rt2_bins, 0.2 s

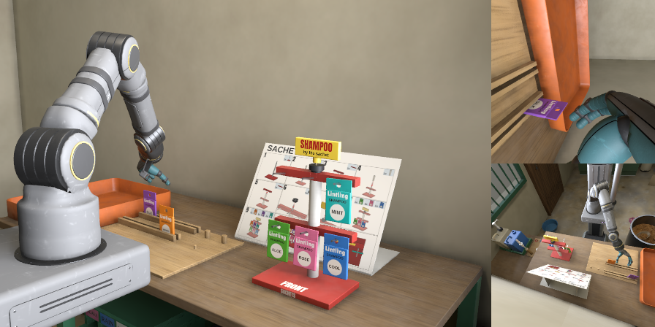R 558 317 160, 66 -2 -76, 2 100 0, 64, tips 13 1 104, 18 78 105, 4 78 105. Base. Camera -361 -738 481, 77 61 -19, 62 -78 1

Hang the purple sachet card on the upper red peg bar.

0 131 162 107 128 119 128 52 128 128 128 128 128 128 128 128 128 128 128 128
